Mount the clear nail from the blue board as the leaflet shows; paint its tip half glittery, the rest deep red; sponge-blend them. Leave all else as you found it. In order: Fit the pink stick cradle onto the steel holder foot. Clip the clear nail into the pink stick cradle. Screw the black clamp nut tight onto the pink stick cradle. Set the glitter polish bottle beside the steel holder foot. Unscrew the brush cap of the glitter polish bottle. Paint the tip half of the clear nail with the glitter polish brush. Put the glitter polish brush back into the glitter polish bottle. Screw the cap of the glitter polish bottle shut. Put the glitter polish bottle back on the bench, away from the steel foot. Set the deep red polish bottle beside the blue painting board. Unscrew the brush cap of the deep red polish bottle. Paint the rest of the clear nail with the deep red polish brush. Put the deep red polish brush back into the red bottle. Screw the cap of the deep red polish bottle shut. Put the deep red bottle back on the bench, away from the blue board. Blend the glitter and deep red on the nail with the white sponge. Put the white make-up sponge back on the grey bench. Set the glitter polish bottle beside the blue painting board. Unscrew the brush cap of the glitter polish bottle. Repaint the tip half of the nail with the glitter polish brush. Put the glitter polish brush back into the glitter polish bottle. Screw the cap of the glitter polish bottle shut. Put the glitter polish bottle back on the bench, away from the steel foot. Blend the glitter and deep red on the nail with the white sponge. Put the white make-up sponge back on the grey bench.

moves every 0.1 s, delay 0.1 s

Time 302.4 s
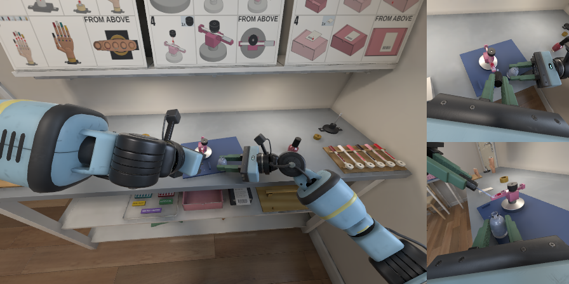C543 R505600329408530525526499597032e603602258 L489583321531572562589501454015e397524281 E499543

L518491509477500511500e532497514
L521492508475500512500e541502517
L522495506475500512500e547501516
L523496507476500512500
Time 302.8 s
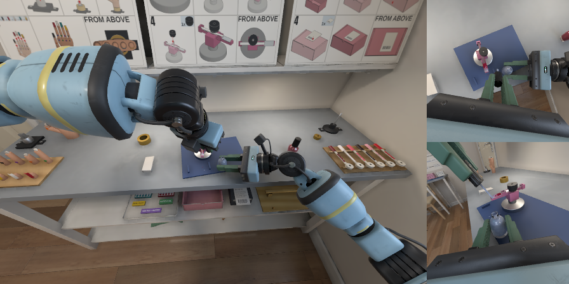C543 R505600329408530525526499597032e603602258 L497579325517592534589500455015e411520287 E499543

L523498508478500511500
L521499507481500509500
L516500506485500507500
L508500504492500504500
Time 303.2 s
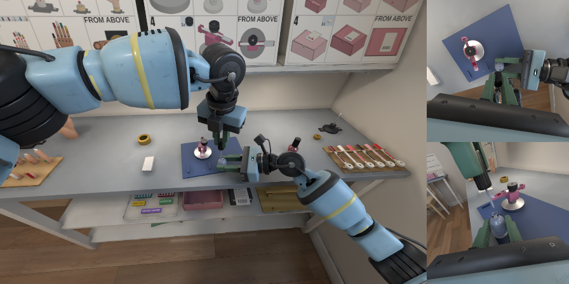C543 R505600329408530525526499597032e602602258 L507578328502600504589500454015e434522291 E499543

hold
hold
hold
hold
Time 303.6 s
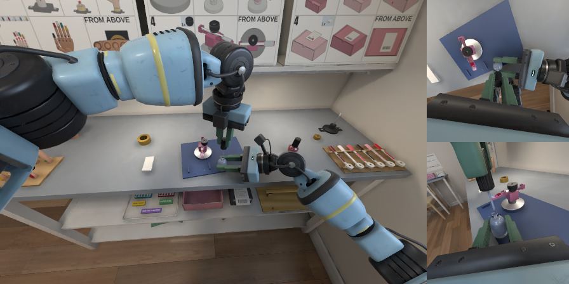C543 R505600329408530525526499597032e603602258 L508578328500600500589500454015e440523292 E499543

hold
hold
hold
hold
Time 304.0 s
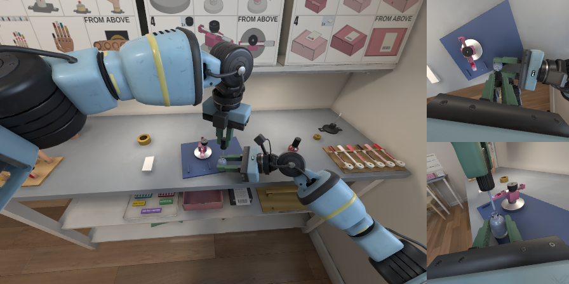C543 R505600329408530525526499597032e602602258 L508578328500600500589500454015e440523292 E499543

hold
hold
hold
hold
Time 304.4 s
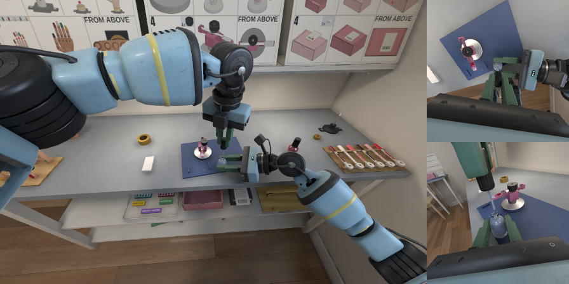C543 R505600329408530525526499597032e602602258 L508578328500600501589501454015e440523292 E499543

hold
hold
hold
hold
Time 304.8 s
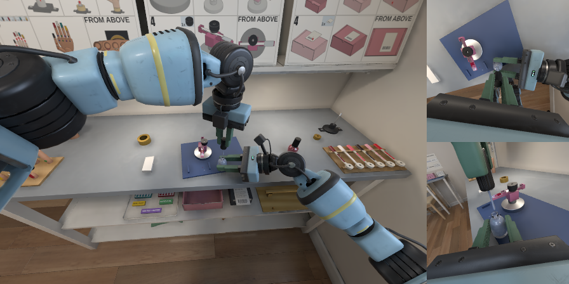C543 R505600329408530525526499597032e602602258 L508578328500600501589500454015e440523292 E499543

hold
hold
hold
hold
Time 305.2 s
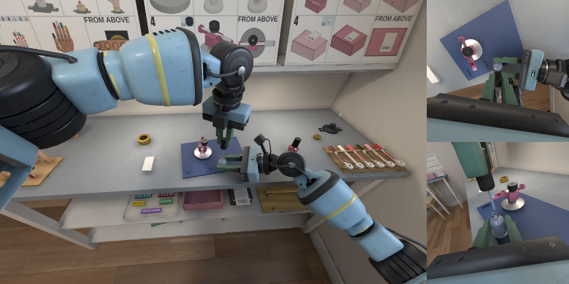C543 R505600329408530525526499597032e602602258 L508578328500600501589500454015e440523292 E499543

hold
hold
hold
hold
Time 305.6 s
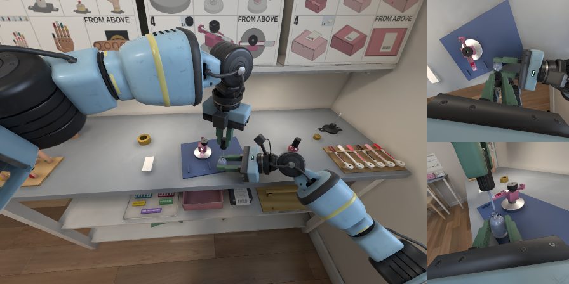C543 R505600329408530525526499597032e602602258 L508578328500600501589500454015e440523292 E499543

hold
hold
hold
hold
